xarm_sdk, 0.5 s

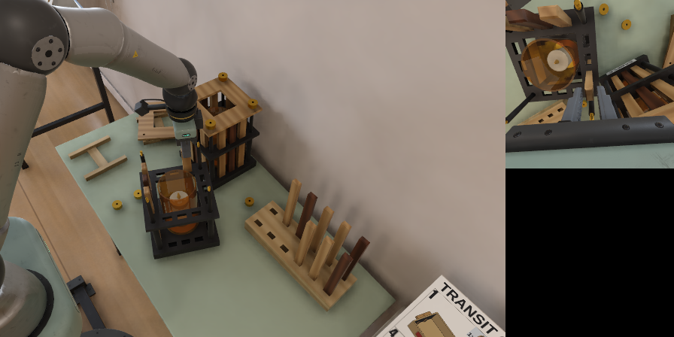R 517 146 248, 0 0 -100, 41 91 0, 22. Base. Camera 214 -436 985, 42 46 -78, 78 -62 6
arm.set_servo_cartesian([516.6, 146.2, 247.9, -179.9, -0.2, 156.1])
arm.set_gripper_position(170)
base.move(0.0, 0.0, 0.0)

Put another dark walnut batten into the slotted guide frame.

arm.set_servo_cartesian([540.5, 105.9, 304.6, -180.0, 0.0, 147.3])
arm.set_gripper_position(232)
base.move(0.0, -0.2, 0.0)
